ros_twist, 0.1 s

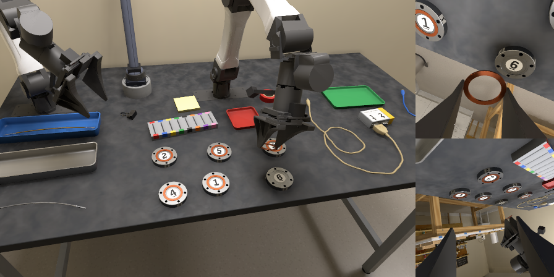R 288 -92 971, 38 69 -61, -87 50 3, 72. L 448 322 926, 44 -16 -88, -6 98 -21, 47. Camera 908 60 1393, -72 17 -67, 20 98 4

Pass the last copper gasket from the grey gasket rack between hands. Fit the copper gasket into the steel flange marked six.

right_twist: {linear: {x: 0.014, y: -0.074, z: 0.020}, angular: {x: -0.14, y: -0.02, z: -0.22}}
right_gripper: {position: 0.072}
left_twist: {linear: {x: 0.142, y: 0.138, z: -0.066}, angular: {x: 0.58, y: -0.31, z: 0.27}}
left_gripper: {position: 0.046}
